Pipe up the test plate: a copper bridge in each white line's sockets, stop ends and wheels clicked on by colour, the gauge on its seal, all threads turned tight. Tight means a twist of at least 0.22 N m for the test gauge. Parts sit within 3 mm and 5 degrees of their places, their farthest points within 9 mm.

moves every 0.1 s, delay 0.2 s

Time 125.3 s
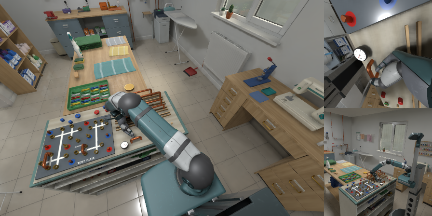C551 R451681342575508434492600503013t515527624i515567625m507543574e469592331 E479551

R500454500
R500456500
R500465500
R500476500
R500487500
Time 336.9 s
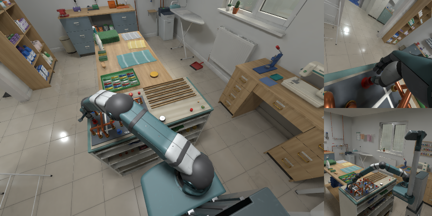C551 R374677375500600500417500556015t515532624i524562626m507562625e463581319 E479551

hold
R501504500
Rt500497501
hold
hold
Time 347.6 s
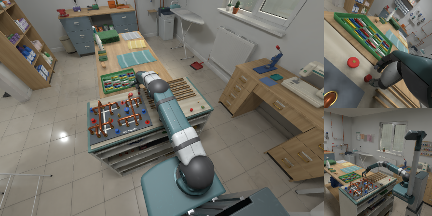C551 R450680450500600500460500592032t515524625i524571626m507570625e497591351 E479551

R500514499
R500513499t500506500i500494500m500495500
R500509500t500505500i500494500m500495500
R500506500t500504500i500494500m500495500
Rt500500499m500499500
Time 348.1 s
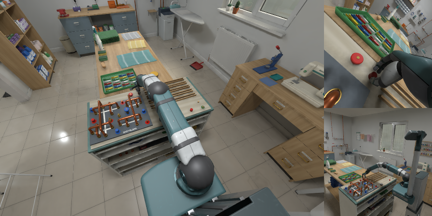C551 R450687449500600500460500592021t515529625i524565626m507565625e496595352 E479551

Rt500506498i500497499m500498499
Rt501513496i499495498m499495498
R501500500t501517495i499493497m499493497
R501495500
R500487500i498492497m500493497
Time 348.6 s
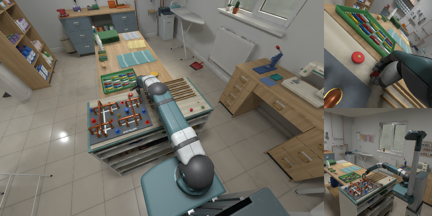C551 R450688449500600500460500592016t515531624i524561626m506563625e496596352 E479551

R498475499
R495465495500499500500
R485459484500497500500
R473458473500495500500
R464463464500493500500
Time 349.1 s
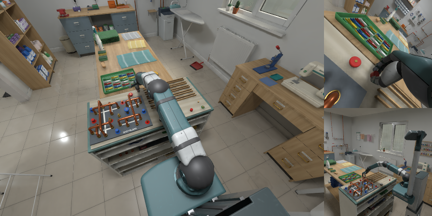C551 R449679448500600500460500592015t515532624i524561625m506562625e496589350 E479551

R459471459499491500500
R456484457499491499500
R456498457499491500500
R465518465500493500500
R476532477500495500500
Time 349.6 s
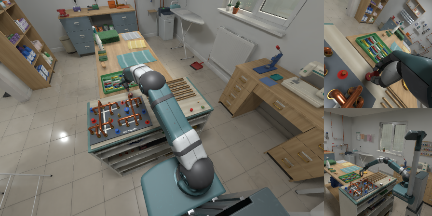C551 R430662430500600500448500585015t515532624i524561625m506562625e490572339 E479551

R487534488
R494526495500499500500
R498516498
R500508499
hold
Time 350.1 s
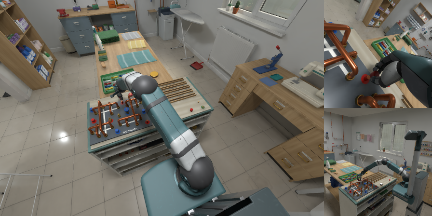C551 R420674419500600500441500581015t515532624i524561625m506562625e484576337 E479551

R500501500
hold
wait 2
R500501499
R499502498t503515495
R499504498
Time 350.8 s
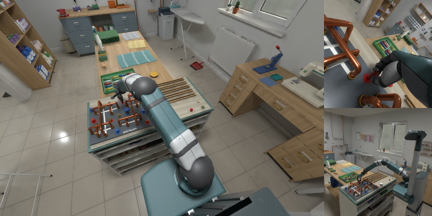C551 R419677419500600500441500581015t515532624i524561625m506562625e483578338 E479551

R500504499
R501504500500500500500
R501503500
R500503500
R499503500
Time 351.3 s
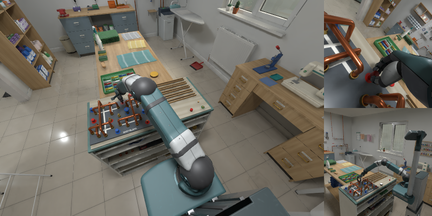C551 R419679419500600500441500581015t516532624i524561625m506562625e483578338 E479551

R499503500
R499504499
R500504499
R501505499
R501505500
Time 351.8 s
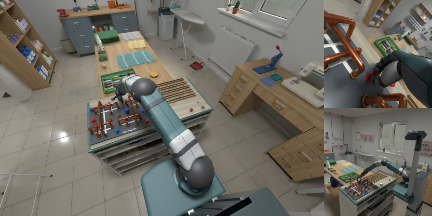C551 R419680419500600500441500581014t516532624i524561625m506562625e483579338 E479551

R501506501
R500506501t501515496
hold
R500505500
hold
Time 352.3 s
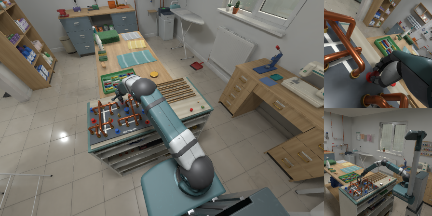C551 R419681419500600500441500581015t516532624i524561625m506562625e482580339 E479551

hold
R500501500t500511496i499494498m500495498
R500500499t500504499i500498499m500498499
R500500500t500499500i500501500m500501500
R500499500t500497500i500503500m500503500
R500497500t500495500i500505500m500505500
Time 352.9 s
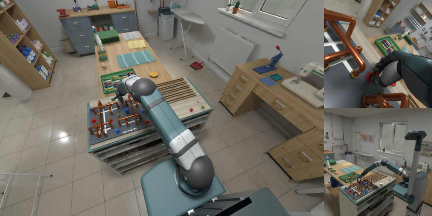C551 R419681419500600500441500581015t516531624i524561625m506562625e483580338 E479551

R500493500t500494500i500507500m500506500
R500489500t500496500i500505500
R499486501t500505500i500496500m500496500
R498489502t500506500i500495500m500496500
R498493503i500495500m500496500
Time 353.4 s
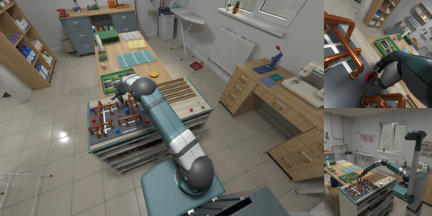C551 R419678419500600500441500581029t515525624i524569625m506569625e483578338 E479551

R497497505t500501500i500499500m500501500
R497500506t500505498i500497499m500498499
R497502506t500501500i500499500m500499500
R497502505t500506498i499497499m500497499
Rt501510497i499495499m500495499
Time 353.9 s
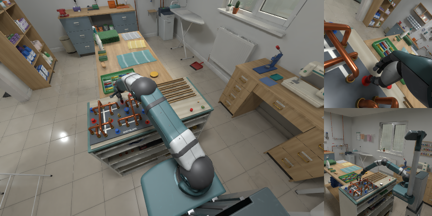C551 R418675421500600500441500581017t516532624i524563625m506565625e483578338 E479551

Rt499498501i500500501m500499501
R500500500t500498501i500500501m500501501
Rt499493502i501502501m500502501
Ri500502500
R500503500
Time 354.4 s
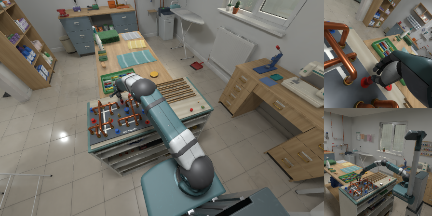C551 R417676422500600500441500581011t515535623i523561625m506562625e483580339 E479551

R500506500i500501500
R500509500
R500510500
R501515500
R501519501
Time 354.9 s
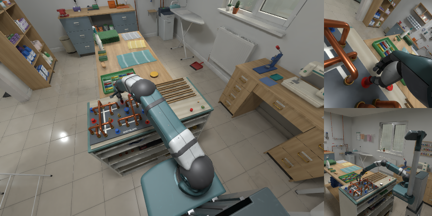C551 R417677422500600500441500581016t515531624i524562625m506563625e482581339 E479551

R501521500t500500501
R500520500
R500522500
R501523501
R501523501
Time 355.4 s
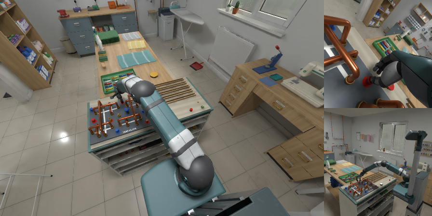C551 R416679423500600500441500581016t515532624i524562625m506563625e481583341 E479551

hold
hold
R501517500t501496502i500502500m500502501
R501509500t501495502m500502500
R501496501t501493502i500502500
R503483503500502501500m500501500
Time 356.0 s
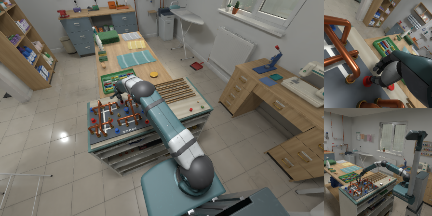C551 R416679423500600500441500581015t515533624i524563625m506563625e481584341 E479551

R513477516499507503500
R524483531498512504500t500496499i500504500m500504500
R529500541498514505500t500488499i500514500m500514500
R529512543498514504500
R525516534498511503500
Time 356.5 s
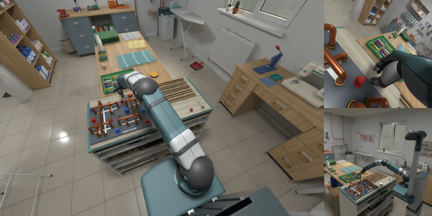C551 R422672429497600498449500586025t516526625i524565625m506566625e485581341 E479551

R518514523499508503500
R510510512
R504507505
hold
hold
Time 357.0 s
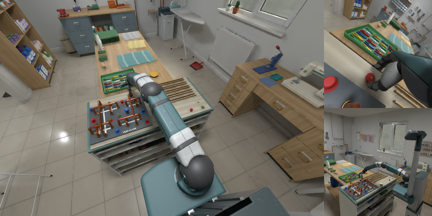C551 R432678443491599496465501594048t516515625i524578626m506579625e490592348 E479551

hold
hold
R500500500500501500500
hold
R501500500500500500500
hold
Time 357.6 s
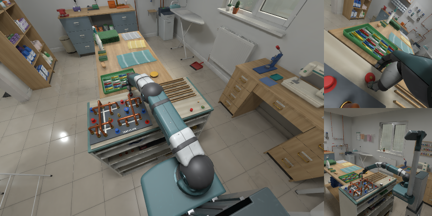C551 R432679444490599496465500594049t516515625i524578626m506579625e490593348 E479551

R500500500
R500503500
R500507499
R500511499
R500514499t500506500i500495500m500495500
R500514500
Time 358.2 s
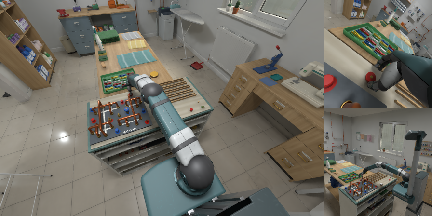C551 R433681444490599496465500594049t516515625i524578626m506579625e490594348 E479551

R500513500t500506500i500495500m500495500
R500509500t499505500i500494500m500495500
R500506500t499505500i500495500m500495500
Rt500505500i500494500m500495500
Rt500503499i500498499m500499499
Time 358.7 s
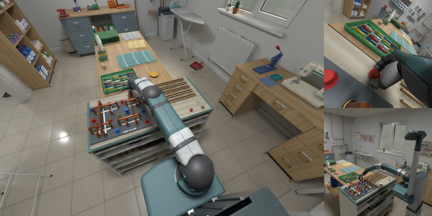C551 R433687443490599496465500594034t515522625i524571626m506571625e489598349 E479551

Rt501509498i499496499m500497499
Rt501515496i499493498m500494498
R500495500t502517496i499492498m500493498
R500488500i499491498m500492498
R500475499
R499465497t501516496
R495455487500498500500
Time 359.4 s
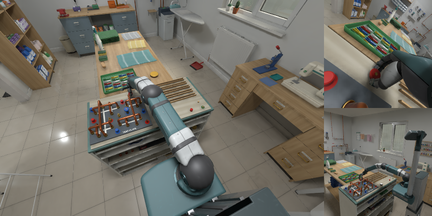C551 R433684443490599496465500594031t515524624i524569625m506570625e489597349 E479551

R490453474500497500500
R484460459500495500500
R480472448500493500500
R476484442499492500500
R475493440499491499500
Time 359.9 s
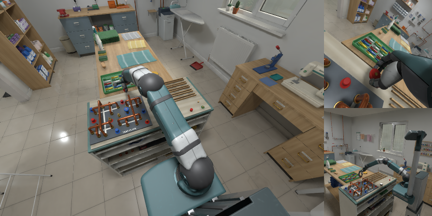C551 R428664433490599496461499592031t515524624i524569625m506570625e490576341 E479551

R475498439499491499500
R475500438499491500500
R474503438500490500500
R475507440500490500500
R478514447499491500500
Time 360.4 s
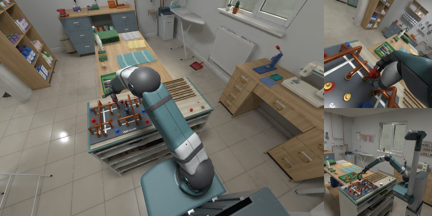C551 R414660399491599495445500584031t515524624i524569625m506570625e487559326 E479551

R482521457499493500500
R487522472500495500500
R493520485500497500500
R497514493
R499508497
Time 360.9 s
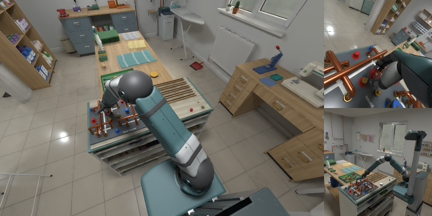C551 R406669377492599494434500576031t515524624i524569625m507570625e481557318 E479551

hold
hold
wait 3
R501501500
R501503500
R501504500
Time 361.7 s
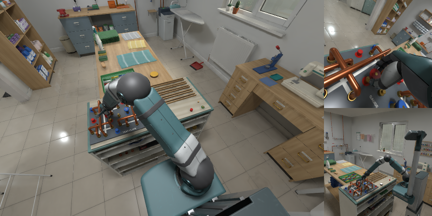C551 R405672376492599493434500575031t515524624i524569625m507570625e479559318 E479551

R500504500
R501504500
R501504500
R500504501
R499505501
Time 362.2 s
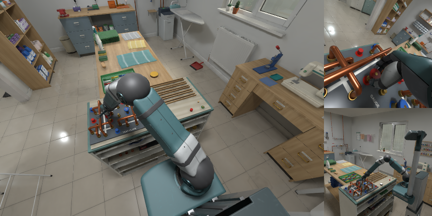C551 R405674376492599493434500575031t515524624i524569625m507570625e479560319 E479551

R499506500
Rt502516496
R500507499
R501508499
R501508500
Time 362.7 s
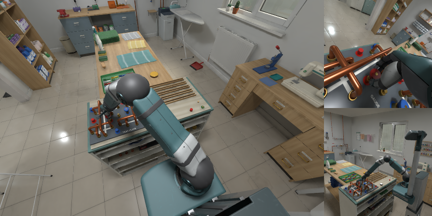C551 R405674376492599493434499575030t515524624i524569625m506569625e478561319 E479551

R500505501
hold
R500502501
hold
hold
R500501500t501513498i499495499m500495498
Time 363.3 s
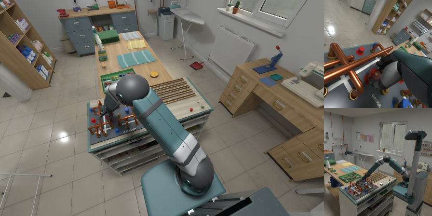C551 R405676376492599493434500575031t516523624i524569625m506569625e478561320 E479551

R500500500t500504500i500498500m500498500
Rt500499500i500501500m500501500
R500500500t500497500i500503500m500503500
R500498500t500495500i500505500m500505500
R500494500t500493500i500508500m500508500
R500490500t500496500i500506500m500506500
R500489501499501500500t500509500i500493500m500493500
R499490502499502501500t500514500i500488500m500488500
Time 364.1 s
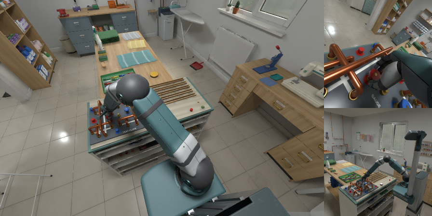C551 R405675376492599493434500575042t515517625i524575625m507575625e478561319 E479551

R498493503499504502500t500514500i500487500m500488500
R498497504498505503500t500504499i499498499m500499499
R497500506497506503500t500508498i499496499m500496499
R497502505498505503500t500501500i500498500m500499500
R498503504498504502500t500506498i500495499m500495499
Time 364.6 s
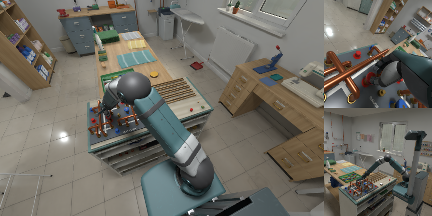C551 R405671377490599492437500578021t516529625i524565626m507565625e480559319 E479551

Rt501510497i499494498m499494498
Rt499500500i500501500m499500500
Rt500502500i500500501m500499500
Rt499493502i501505501m501503501
R500500500t500501500i500499500m500499500
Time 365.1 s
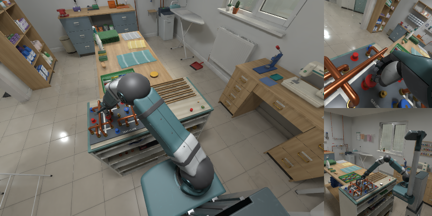C551 R403672379486598489443501582009t516537623i523561624m506561624e479560320 E479551

R500503500t500496501i500500501m500501501
R500506500t500497501
R500508500
R500511500
R500515500t500498501
R500519500500500500500
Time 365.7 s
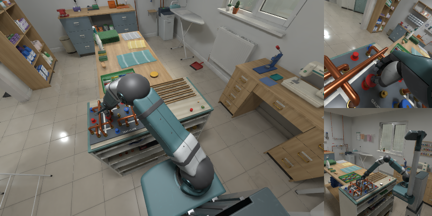C551 R403673379485598490443500582014t515533624i524562626m506562625e478561320 E479551

R500522500t500497501
R500525500
R499527500t499496501
R499527500t499496502
Rt499497502
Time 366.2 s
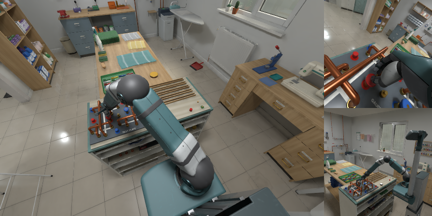C551 R402673380485598490443499582014t516533623i524562626m506562625e476563322 E479551

R499527500
hold
Rt499497503
hold
Rt498496503
R499527500t498492502i500503499m500502500
R499522499t498491502
R500515499t498490502m500502500
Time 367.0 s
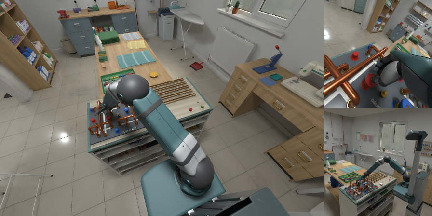C551 R402673380485598490443500582014t516533624i524562626m506562625e476563322 E479551

R500502499
R501488499t499489502
R507470500
R516458502502500500500t501496499i500505500m500505500
R534463505502502499500t501499498i500506500m500506500
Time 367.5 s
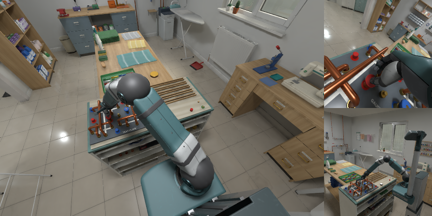C551 R404671378486598489443501582024t514525626i524565625m506565625e480560319 E479551

R551476508501504498500t501501498
R562489509501506498500
R566499510501507498500
R567506511501508498500
R567509511501509498500
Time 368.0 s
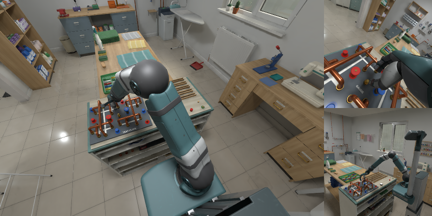C551 R423656381487599493447499585032t515523624i524570625m506570625e493546314 E479551

R567509511501510498500
R568508511500510497500
R568509511500511497500
R568509512501511498500
R569509512501512498500
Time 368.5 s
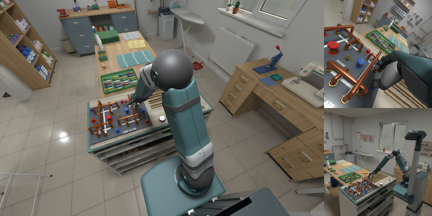C551 R458659386489599497462499593032t515523624i524571625m506571625e507540313 E479551

R569509512500512497500
R569509511500513497500
R569509511500513497500
R570509511500513497500
R570509512500513497500
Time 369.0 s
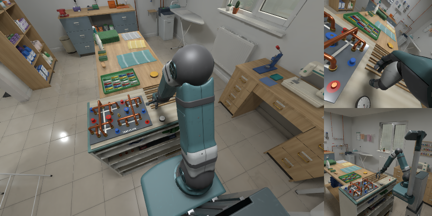C551 R493664391492600499484499599032t515523624i524571625m506571625e518539315 E479551

R570509512500513498500
R570509511500513498500
R570510510500513497500
R569511511500512497500
R564515510500511498500
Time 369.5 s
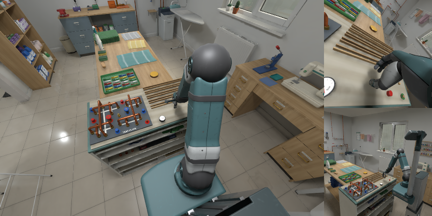C551 R528668396496600500508500600032t515523624i524571625m506571625e530541320 E479551

R555517508500509498500
R540518505500506498500
R526517503500503498500
R514513502
R506508501
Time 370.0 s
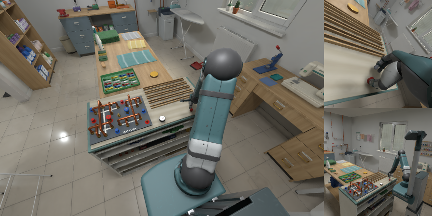C551 R556676400499600500525500597032t515523624i524571625m506571625e542547327 E479551

hold
hold
hold
hold
hold
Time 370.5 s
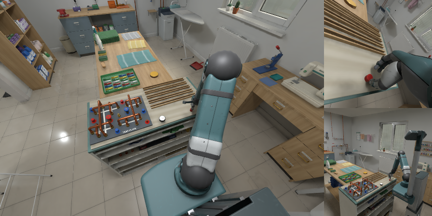C551 R560680400501600500526500597032t515523624i524571625m506571625e544550330 E479551

R500503499500501501500
R501507499
R501512499
R501514500t500504500i500497500m500495500
R500514500500500500500
R500513500i500497500m500495500
R500510500t500503500i500497500m500495500
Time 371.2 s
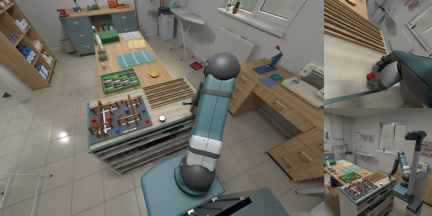C551 R560684400500600500527500596031t515524624i524570625m506569625e545553333 E479551

R500506500i500497500m500495500
Rt500503500i500497500m500495500
Rt500503500i500497500m500495500
Rt500503500i500497500m500495500
R500499500t500498500i500497500m500500499
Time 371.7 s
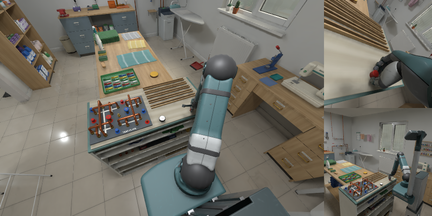C551 R560688400500600500527500596020t515529624i524565625m506561625e546556336 E479551

R500494500i500496500m500501499
R498488499t500504499i500501500m500497499
R491483497500498500500t501512498i500499500m500494499
R480481493500496500500i499499499
R462485488500492500500t500510498i499496499m500494498
